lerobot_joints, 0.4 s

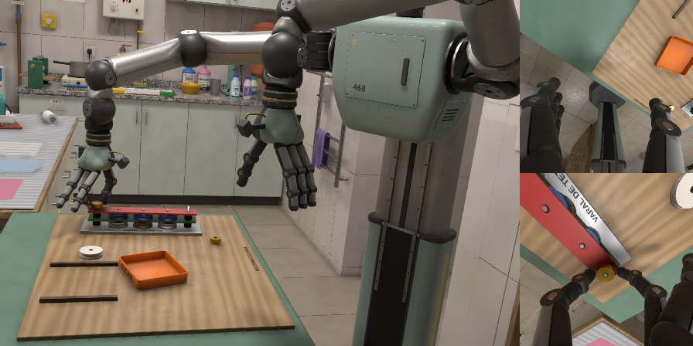R joints 83 57 -100 66 -75 2 80, 563 -504 83, 0 -1 -100, 94 34 0, 32, tips 0 -26 145, 23 102 129, 0 24 147, -23 103 129. L joints 118 15 -118 95 -68 25 -102, 541 63 261, 0 0 -100, 0 -100 0, 126, tips 0 76 145, 23 -74 147, 0 -74 147, -23 -74 147. Torso joints 865. Base. Camera 1247 709 527, -70 -67 -24, -71 70 9
{"right_j1.pos": 83.3, "right_j2.pos": 56.6, "right_j3.pos": -99.6, "right_j4.pos": 65.9, "right_j5.pos": -74.5, "right_j6.pos": 2.1, "right_j7.pos": 80.3, "right_grip.pos": 25, "right_thumb_x.pos": 0.0, "right_thumb_y.pos": -25.9, "right_thumb_z.pos": 145.0, "right_index_x.pos": 23.0, "right_index_y.pos": 102.5, "right_index_z.pos": 128.7, "right_middle_x.pos": 0.0, "right_middle_y.pos": 23.6, "right_middle_z.pos": 146.8, "right_ring_x.pos": -23.0, "right_ring_y.pos": 102.7, "right_ring_z.pos": 129.1, "left_j1.pos": 117.9, "left_j2.pos": 14.8, "left_j3.pos": -117.5, "left_j4.pos": 94.8, "left_j5.pos": -68.0, "left_j6.pos": 25.1, "left_j7.pos": -101.7, "left_grip.pos": 100, "left_thumb_x.pos": 0.0, "left_thumb_y.pos": 75.7, "left_thumb_z.pos": 144.9, "left_index_x.pos": 23.0, "left_index_y.pos": -74.1, "left_index_z.pos": 146.5, "left_middle_x.pos": 0.0, "left_middle_y.pos": -74.1, "left_middle_z.pos": 146.5, "left_ring_x.pos": -23.0, "left_ring_y.pos": -74.1, "left_ring_z.pos": 146.5, "t1.pos": 865.1, "forward.pos": 0.0, "left.pos": 0.0, "turn_left.pos": 0.0}

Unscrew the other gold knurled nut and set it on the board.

{"right_j1.pos": 80.2, "right_j2.pos": 57.0, "right_j3.pos": -94.5, "right_j4.pos": 65.2, "right_j5.pos": -75.8, "right_j6.pos": -0.2, "right_j7.pos": 133.0, "right_grip.pos": 25, "right_thumb_x.pos": 0.0, "right_thumb_y.pos": -25.6, "right_thumb_z.pos": 145.1, "right_index_x.pos": 23.0, "right_index_y.pos": 101.8, "right_index_z.pos": 129.2, "right_middle_x.pos": 0.0, "right_middle_y.pos": 23.5, "right_middle_z.pos": 146.9, "right_ring_x.pos": -23.0, "right_ring_y.pos": 102.6, "right_ring_z.pos": 129.4, "left_j1.pos": 117.7, "left_j2.pos": 14.8, "left_j3.pos": -117.6, "left_j4.pos": 94.8, "left_j5.pos": -67.9, "left_j6.pos": 24.9, "left_j7.pos": -101.6, "left_grip.pos": 100, "left_thumb_x.pos": 0.0, "left_thumb_y.pos": 75.8, "left_thumb_z.pos": 144.9, "left_index_x.pos": 23.0, "left_index_y.pos": -74.1, "left_index_z.pos": 146.5, "left_middle_x.pos": 0.0, "left_middle_y.pos": -74.1, "left_middle_z.pos": 146.5, "left_ring_x.pos": -23.0, "left_ring_y.pos": -74.1, "left_ring_z.pos": 146.5, "t1.pos": 869.0, "forward.pos": 0.0, "left.pos": 0.1, "turn_left.pos": 0.0}
